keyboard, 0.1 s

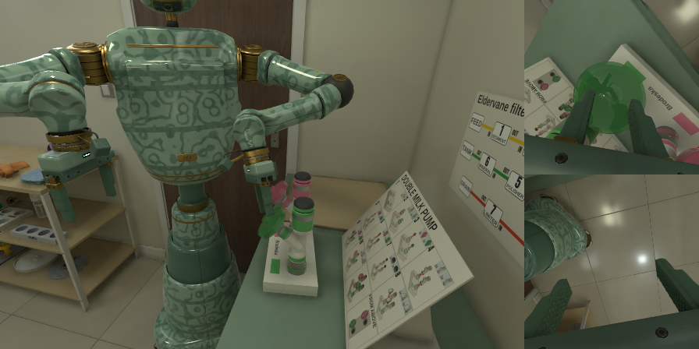R -352 276 479, 1 100 1, -24 1 -97, 94. L 12 352 581, 20 93 -31, -30 36 88, 38. Base. Camera 1366, 0 40 91, 100 0 0

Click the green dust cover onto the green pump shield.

L> d11 r15 w6 i1 q7 j2
